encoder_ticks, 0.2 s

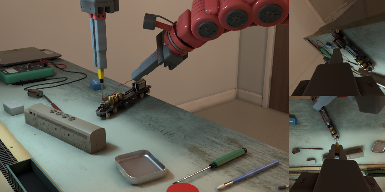R joints 48 29 -31 -3 -3 -26 -158, 654 -190 972, 0 0 -100, 14 99 0, 10. L joints -42 6 10 19 51 -19 -172, 528 -247 909, 23 -75 -62, 45 65 -61, 0. Torso joints 830. Camera 991 447 1140, -54 -78 -32, -82 58 -3
2600,2379,1695,2016,2019,1755,249,10,1574,2121,2160,2269,2633,1834,94,0,830

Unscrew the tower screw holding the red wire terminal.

2604,2380,1692,2018,2022,1751,253,1,1573,2121,2160,2268,2631,1833,94,0,830
